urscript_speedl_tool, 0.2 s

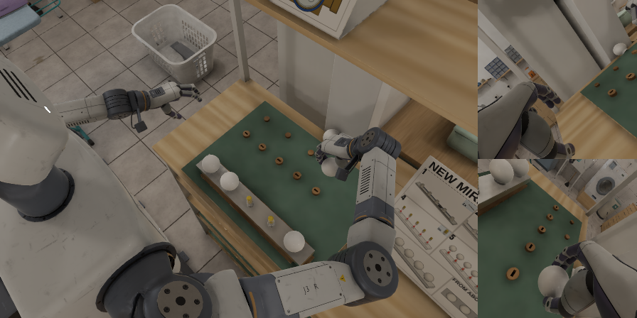R 156 935 526, 0 100 0, -66 0 75, 47, tips 14 14 124, 23 76 125, 6 75 125, -10 42 56, -22 41 51. L -264 886 740, 41 88 23, -77 47 -43, 71, tips 15 -4 124, 23 -90 125, 6 -90 125, -10 -40 66, -21 -39 60. Base. Camera 1022, -10 85 52, 99 12 0

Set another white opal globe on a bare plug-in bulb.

speedl(in_tool([0.191, 0.018, -0.042, 0.01, -0.02, -1.71]), a=5) # right
rq_move(170) # right
set_thumb([0.005, 0.000, 0.003]) # right
set_index([0.000, 0.000, 0.000]) # right
set_middle([0.000, 0.000, 0.000]) # right
set_ring([0.000, 0.009, -0.003]) # right
set_little([-0.002, 0.005, -0.005]) # right
speedl(in_tool([0.000, 0.000, 0.000, 0.00, 0.00, 0.00]), a=5) # left
rq_move(65) # left
set_thumb([0.000, 0.000, 0.000]) # left
set_index([0.000, 0.000, 0.000]) # left
set_middle([0.000, 0.000, 0.000]) # left
set_ring([0.000, 0.000, 0.000]) # left
set_little([0.000, 0.000, 0.000]) # left
set_base([0.000, 0.000, 0.00])
